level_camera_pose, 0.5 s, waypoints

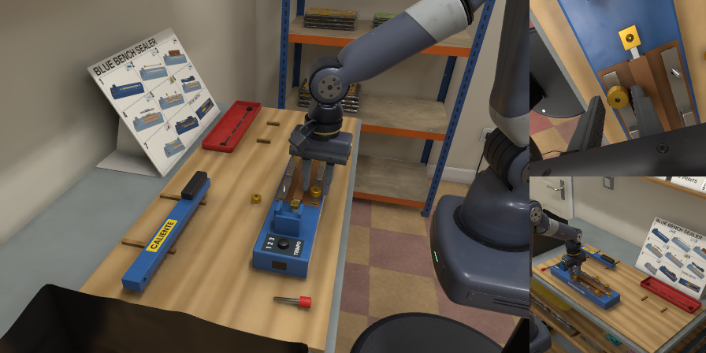R 114 455 674, 0 100 0, -94 0 34, 31. Base. Camera 1408, 1 54 84, 100 -2 0
R528614419500600500406500534031 B500500500

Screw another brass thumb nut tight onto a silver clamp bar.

R529614419500600500433500426031
